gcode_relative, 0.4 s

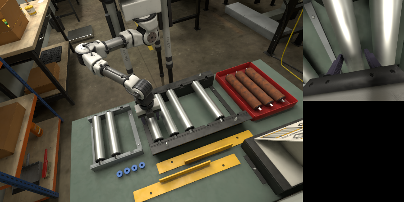R 662 -137 73, 0 0 -100, -1 100 0, 62. Base. Camera 1137 -170 768, -65 8 -76, 28 95 -15

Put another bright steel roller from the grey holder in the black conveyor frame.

G91 G1 X-0.6 Y-3.6 Z49.6
